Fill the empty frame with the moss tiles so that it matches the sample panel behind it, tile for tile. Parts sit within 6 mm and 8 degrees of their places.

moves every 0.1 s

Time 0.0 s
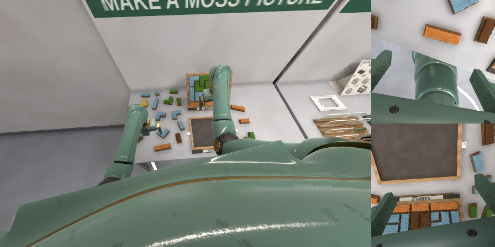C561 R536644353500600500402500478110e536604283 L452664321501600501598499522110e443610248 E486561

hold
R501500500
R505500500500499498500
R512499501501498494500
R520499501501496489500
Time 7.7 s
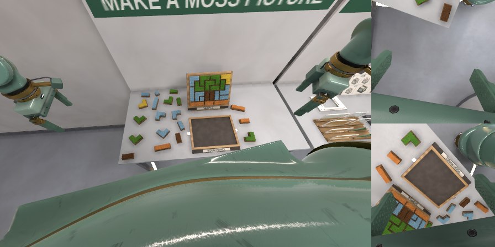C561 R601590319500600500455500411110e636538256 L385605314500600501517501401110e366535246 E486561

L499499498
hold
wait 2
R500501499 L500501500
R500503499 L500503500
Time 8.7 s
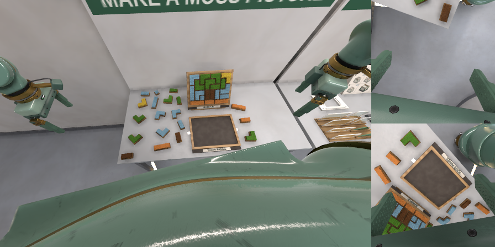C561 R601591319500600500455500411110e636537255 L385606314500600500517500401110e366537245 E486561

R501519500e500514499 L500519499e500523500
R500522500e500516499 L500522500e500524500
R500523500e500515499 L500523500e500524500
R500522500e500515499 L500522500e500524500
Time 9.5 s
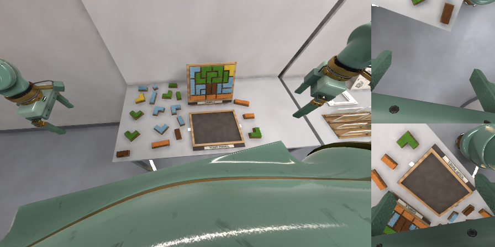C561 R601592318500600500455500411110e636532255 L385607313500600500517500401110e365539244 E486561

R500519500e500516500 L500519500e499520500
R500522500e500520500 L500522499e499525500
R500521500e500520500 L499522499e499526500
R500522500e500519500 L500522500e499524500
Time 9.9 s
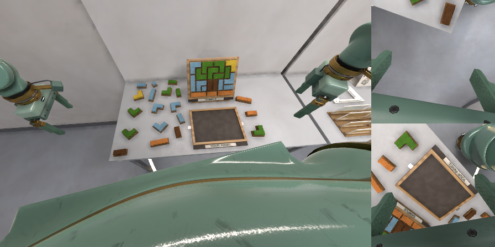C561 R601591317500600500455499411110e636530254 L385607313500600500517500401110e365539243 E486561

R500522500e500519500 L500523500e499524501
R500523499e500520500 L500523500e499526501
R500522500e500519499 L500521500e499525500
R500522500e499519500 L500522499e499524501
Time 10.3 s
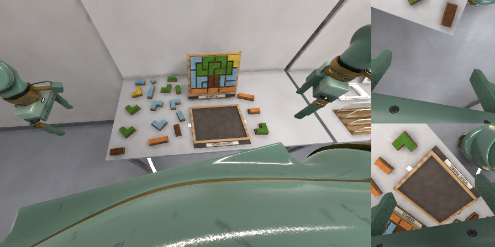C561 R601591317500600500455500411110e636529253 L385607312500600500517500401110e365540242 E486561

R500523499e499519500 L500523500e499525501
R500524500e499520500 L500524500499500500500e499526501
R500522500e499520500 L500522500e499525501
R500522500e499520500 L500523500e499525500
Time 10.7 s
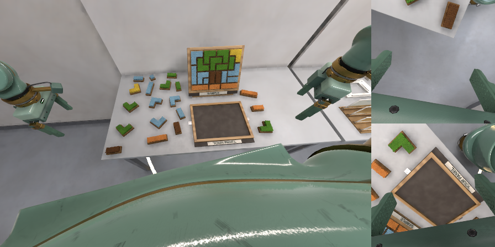C561 R601591315500600500455499410110e636527252 L386607310500600499517499401110e365540241 E486561

R500521500e499519500 L500522500e499524500
R500522500e499517500 L500522499e499523500
R500522499e499517500 L500522499e498523500
R500522500e499518500 L500522500e498524500
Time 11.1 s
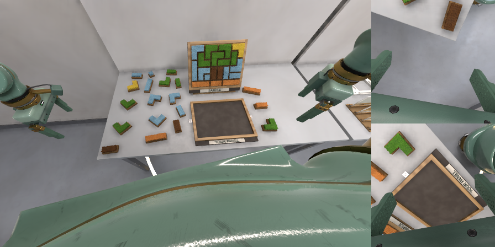C561 R602592313500600499455499411110e636525250 L386607309500600499517500401110e365541240 E486561

R500523500e499518500 L500523500e498525500
R500521500e499517500 L500521500e498523500
R500519499e499516500 L500519500e498522500
R500518499e498515500 L500518500e498520500
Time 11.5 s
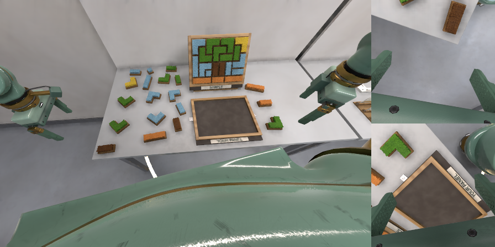C561 R602592311500600499455499411110e636524248 L386607307500600500517500401110e365542238 E486561

R500521500e498515501 L500522499e498522500
R500521500e498516501 L500521500e498523500
R500520500e498515500 L500520500e498522500
R500520500e498515501 L500521499e498522500
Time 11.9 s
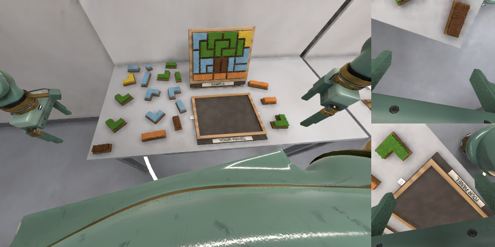C561 R603592309500600499455499411110e636521246 L387607304500600500517500401110e365543236 E486561

R500519500e498514501 L500519499e498521500
R500517500e497512500 L500517500e498519501
R500520499e497513500 L500519500e498522501
R500520499e497513500 L500520500e498522500
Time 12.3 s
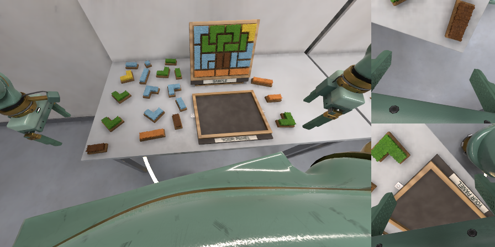C561 R603592306500600499455499411110e635519243 L388607302500600499517499401110e364543233 E486561

R501519500e497512500 L500520500e498521500
R500518500e496512501 L500518500e498520500
R500519500e496512500 L500519499e498521500
R500517500e495511499 L500517500e498521500
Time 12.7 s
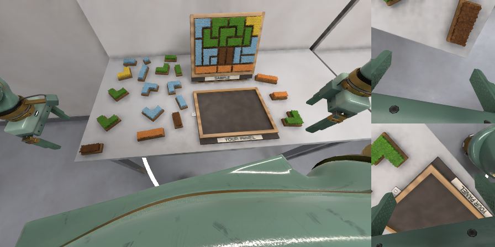C561 R604591303500600499455499411110e635515240 L388606298500600499517500401110e364543230 E486561

R500514499e495510498 L500514500e497521500
R500511499e495506499 L500511500e498517500
R500508500e496502500 L500508499e499511499
R500505499e497498501 L500504499e499506499
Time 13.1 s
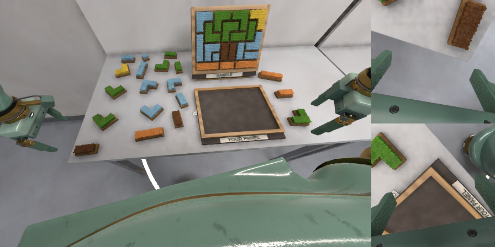C561 R605589301500600499455499411110e633512237 L389604296500600500517500401110e364544228 E486561

R500502499501500500500
hold
hold
hold
hold
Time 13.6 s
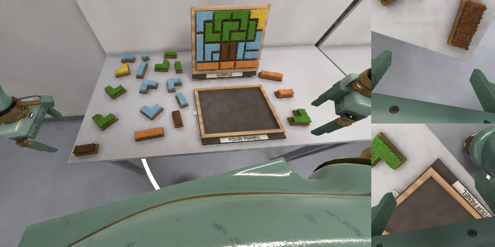C561 R605589300500600500455500411110e633511237 L389604296500600499517499401110e364545228 E486561

L500500500501500500500 B500497500
B499491500
B498483501
B497475501
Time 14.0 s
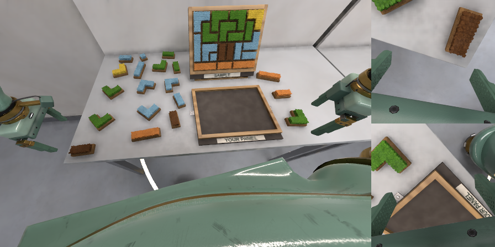C561 R605589300500600500455500411110e632511237 L389604296500600500517500401110e363545227 E486561

R502501500 B496467501
B495461502
B495456502
B494452502
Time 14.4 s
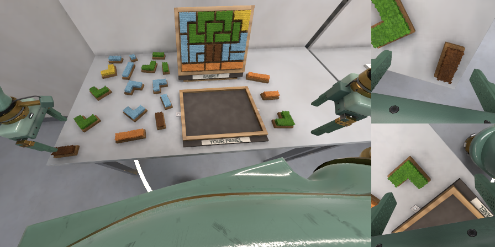C561 R605589301500600500455500411110e633511237 L389604296500600500517500401110e364545227 E486561

L501500500 B494449502
B494447503
B494448502
B494448502
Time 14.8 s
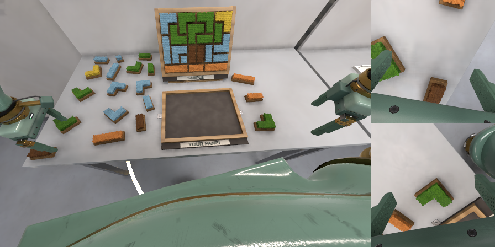C561 R605589300500600500455500411110e630511237 L389604296500600500517500401110e361545227 E486561

B495453502
B495457502
B495463502
B496469501
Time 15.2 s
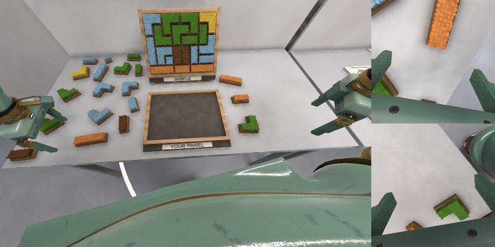C561 R605589301499600500455500411110e631511237 L389604296500600500517500401110e362545227 E486561

B498477501
B499486501
B499494500
hold
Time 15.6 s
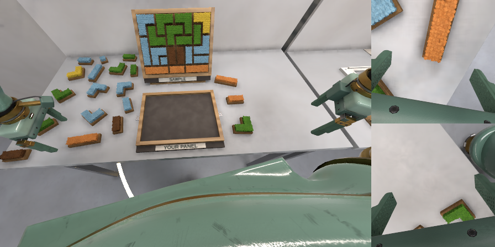C561 R605589300500600500455500411110e632511237 L389604296500600500517500401110e364545227 E486561

hold
hold
hold
R498500502500495500460 L501503500500500500460
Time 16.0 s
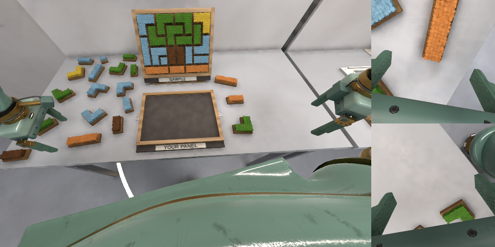C561 R605589301500600500456500410110e633511237 L389604296500600500517500401110e364545227 E486561

R495501504500490500460 L502506499500500500460
R491502508500481500460 L504510500500500500460
R487504512500472500478 L505512500500500499473
R484505515500465500500 L505511500
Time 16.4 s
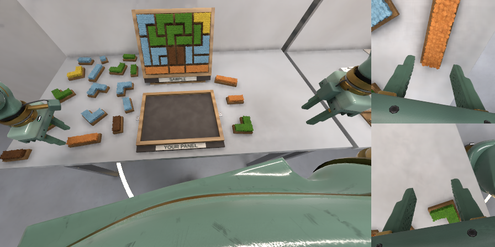C561 R601590305499600500487500401050e633512242 L390609296501600500517500401050e364546228 E486561

R482506517500460500500 L503508499
R481507517501459501500 L501504499
R481508517501459501500
R481508517501459500500 L500500500
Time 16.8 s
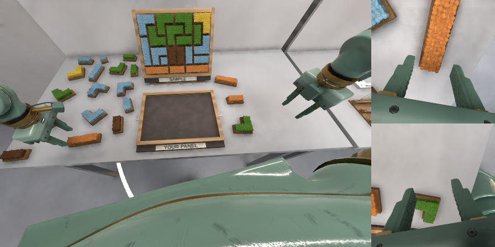C561 R592593312499600500546500411050e635518254 L391610296501600500517500401050e364547228 E486561

R482509518501459500500
R482509518501459500500
R481510518500459500500
R481510518500459500500
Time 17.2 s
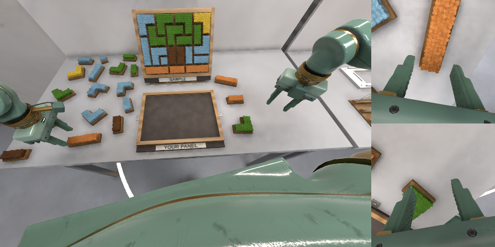C561 R585598320499600499588501453050e634531266 L391610296501600500517500401050e364547228 E486561

R481511518501458500500
R481510517501459500500e490535523
R481510517501458500500
R481509518501459500500
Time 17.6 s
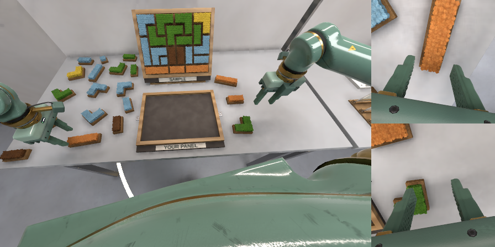C561 R577602328499600499599501513050e630546276 L391610296501600500517500401050e364547228 E486561

R481510518501459500500
R481510518501458500500
R482509517501458500500
R482508517501459500500
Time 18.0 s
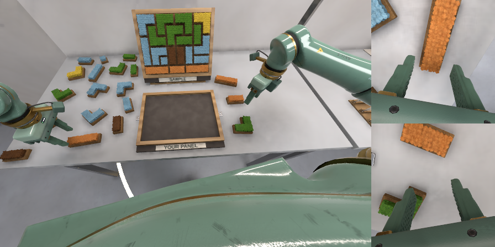C561 R570606334499600499579501561050e624554286 L391610296501600500517500401050e364547228 E486561

R481508518501458500500
R481507518501458500500
R482506518501459501500
R484506515500464501500
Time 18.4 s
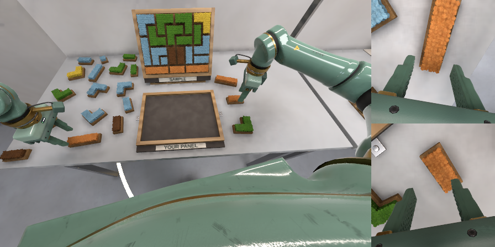C561 R561609343499600499522501597050e617557294 L391610296501600500517500401050e364547228 E486561

R486506513500469500500
R490504509501478500500
R494502505501486500500
R498501502
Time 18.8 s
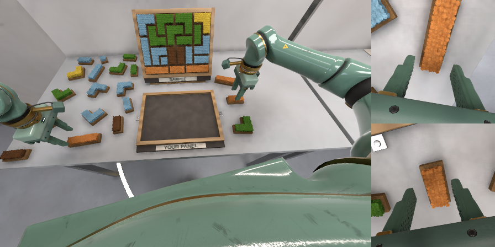C561 R558611346500600499495501600050e612557299 L391610296501600500517500401050e364547228 E486561

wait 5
R500499499
hold
hold
hold
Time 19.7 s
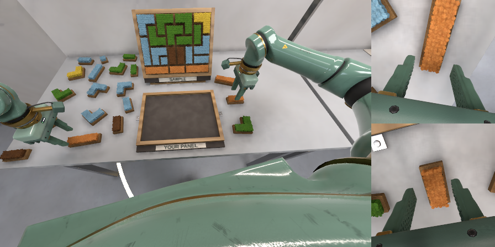C561 R557611347500600500494500600050e612557299 L391610296501600500517500401050e364547228 E486561

L500503500
L499507500
L499513499
L499516499
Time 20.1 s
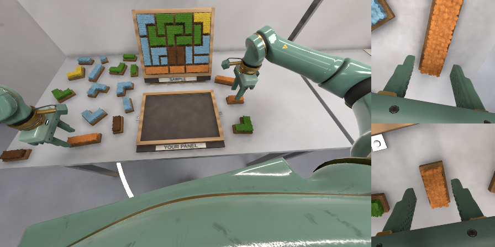C561 R557611347500600500494500600050e612557299 L391614296501600500517500401050e365548228 E486561

L500516499
L500512500
L500506500
hold
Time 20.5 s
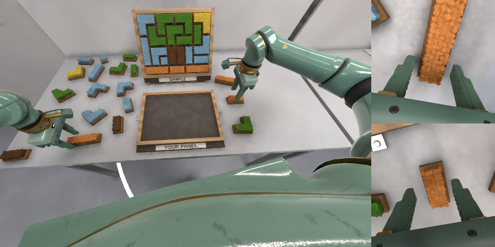C561 R557611347500600500494500600050e612557299 L391619296501600500517500401050e365550229 E486561

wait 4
L501499500
hold
hold
hold
L500500499499500500460
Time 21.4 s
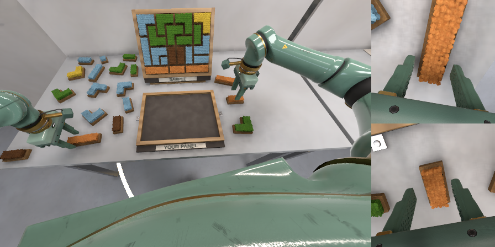C561 R557611347500600500494500600050e612557299 L391619296501600500517500401050e365550229 E486561

L500500499499500500460
L500499500500500500460
L500499500500500500490
L500495499500500501490
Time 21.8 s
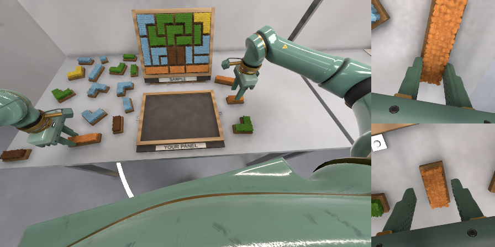C561 R557611347500600500494500600050e612557299 L391618296501600499517499401029e365550229 E486561

L500488499500500500490
L501480500
L502473500500500500500
L509473500
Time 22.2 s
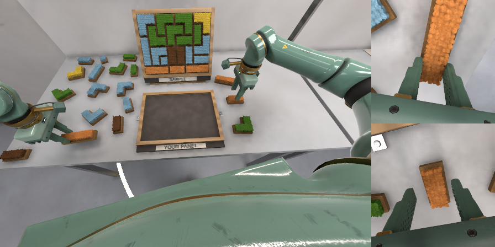C561 R557611347500600500494500600050e612557299 L391609296500600500517500401029e365547229 E486561

L519480501500501500500
L533488502500502500500
L547495503500503500500
L558499503499503500500
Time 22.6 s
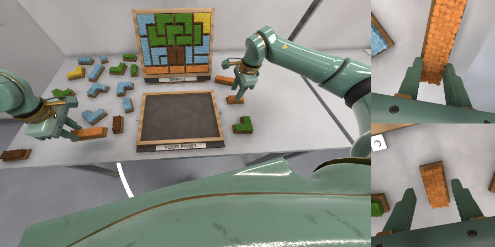C561 R557611347500600500494500600050e612557299 L407605296500600500514500401029e366547235 E486561

L563500504499503499500
L563500504500503499500
L564500504500503499500
L563500503500503499500
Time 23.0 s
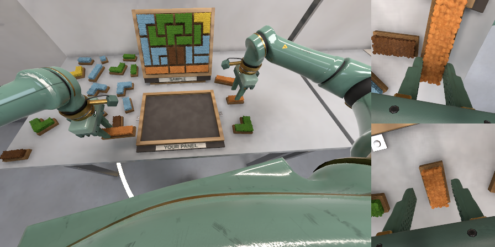C561 R557611347500600500494500600050e612557299 L434605298500600499510499401029e373551254 E486561

L563501503500504500500
L560502503
L554503503500503499500
L541504502
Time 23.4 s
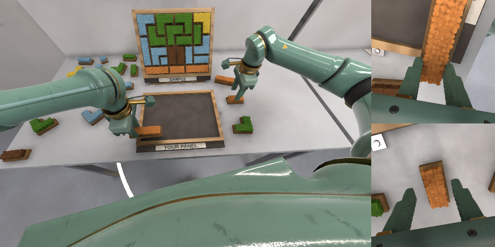C561 R557611347500600500494500600050e612557299 L458606299500600499505499400029e388552273 E486561

L528503502
L515501501501501499500
L505500500
hold
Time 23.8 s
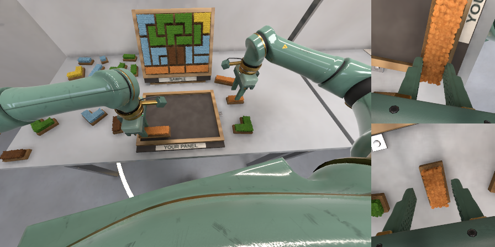C561 R557611347500600500494500600050e612557299 L464607299500600499504499400029e394553278 E486561

hold
hold
R502503500 L499504501
R502507501 L498508501
R502512501 L499512501
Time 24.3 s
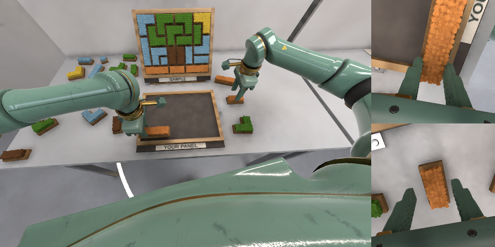C561 R558613347500600499494501600050e612557299 L463609299500600499504499400029e394554277 E486561

R501515500 L500514500
R500514499 L500514499
R500511499 L500512499
R500506500 L499508499
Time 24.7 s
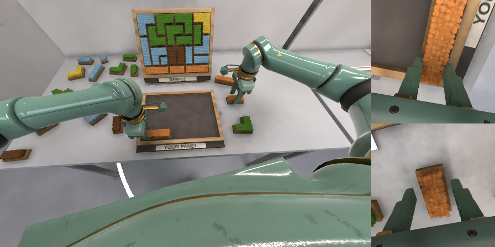C561 R558618347500600499494501600050e612560298 L463614299500600499504499400029e394558276 E486561

L498505498
L498503498
R500499499
L500501499
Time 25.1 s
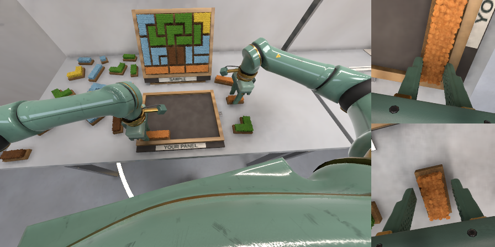C561 R558619347500600500494500600050e612560298 L463616299501600499504499400029e394560275 E486561

hold
hold
R500499500500499500460 L500500499499500500514
R500499500500499500460 L500500499499500500507
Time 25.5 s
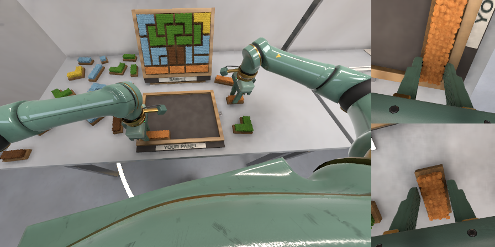C561 R558619347500600500493500600029e612560298 L463617299501600499504499400040e394560275 E486561

R500499499500500500461
R500500499
R500498499 L500498500
R500492500 L500491500
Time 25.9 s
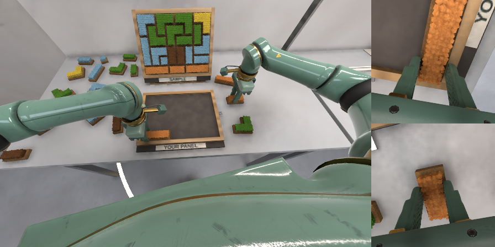C561 R558618347500600499493501600029e612560298 L463616299501600499504499400036e394560276 E486561

R500484500 L500484500
R499475499 L499483499500499501500
R497471497 L496485499500497501500
R490476492 L488491498500491500500
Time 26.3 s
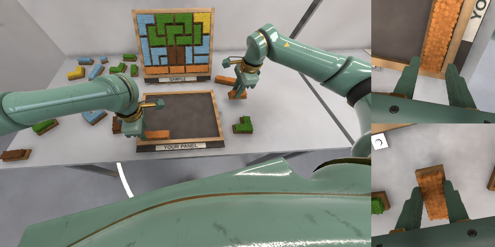C561 R557610347500600500493500600029e612556299 L462610299500600499506499400036e393554277 E486561

R480484486 L478496496500483500500
R468492478 L464500494500473500500
R459496471e483510511 L454500493500465500500
R455499467e478514513 L449499492500461500500
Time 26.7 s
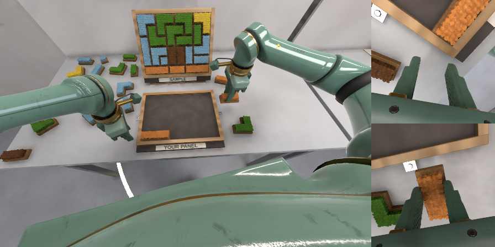C561 R545605338500600500493500600029e608557302 L448610297500600499542499409036e382551267 E486561

R453500466 L447499491500460500500
R452500465e469506519 L446500491499459501500
R451499464e466503520 L445500491499458501500
R452499465e463499520 L446500491500459501500
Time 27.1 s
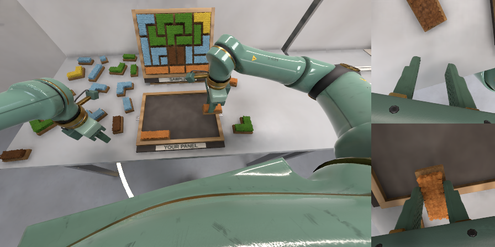C561 R522605322500600500493500600029e596560310 L423609293501600499590499456036e370547248 E486561

R452499465500501501500e458496520 L446499491500459501500
R451500465e454496518 L445499492500458500500
R453502466e451498514 L446500492500459500500
R457503469e454501510 L446500492500459501500
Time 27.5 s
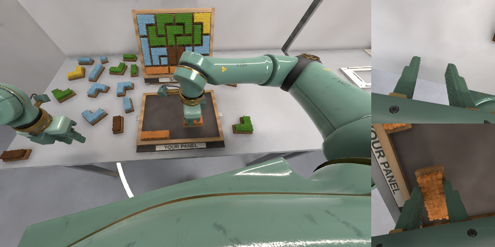C561 R502606307500600500494500600029e576559318 L399609291501600499599499517036e364543230 E486561

R463504473e459499507 L446499491500458501500
R474504482e471499503 L446499491500459501500
R485503488 L445499492500459501500
R493501495 L446499492500459501500
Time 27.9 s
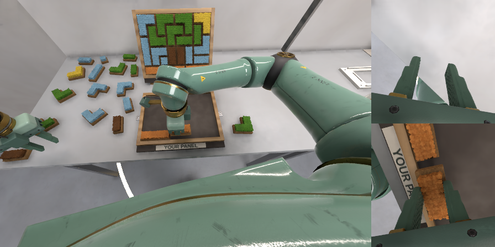C561 R492607301499600500494500600029e563559320 L376609288501600499571500571036e363540219 E486561

L446500492500458500500
L447501492500459500500
L447503492500460501500
L452505492500464501500
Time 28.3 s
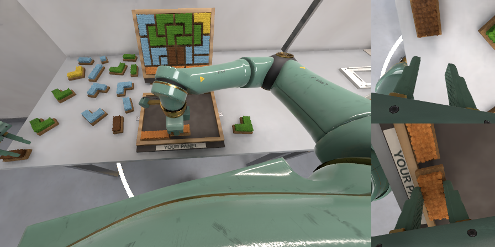C561 R492607301499600500494500600029e562559320 L353611285501600499518500598036e363540215 E486561

L458507493500468501500
L471507496500478501500
L483505498500487501500
hold
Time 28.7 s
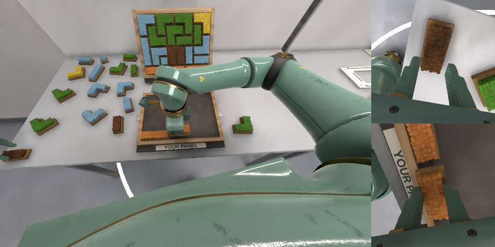C561 R492607301499600500494500600029e562559320 L342613283501600499490501599036e363541216 E486561

L499500500500499501500
hold
hold
R500501499 L500500500500500500514
